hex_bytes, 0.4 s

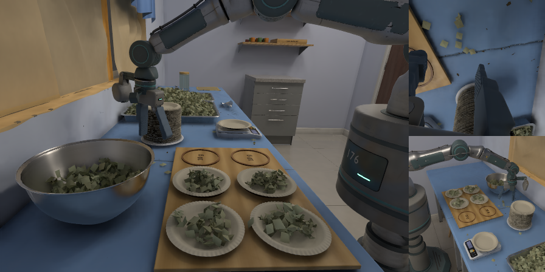R -193 249 729, -8 100 5, -87 -10 49, 87. Base. Camera 342, 1 33 94, 100 -3 0

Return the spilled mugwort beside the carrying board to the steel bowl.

8BC80F9158148087EC083800800800
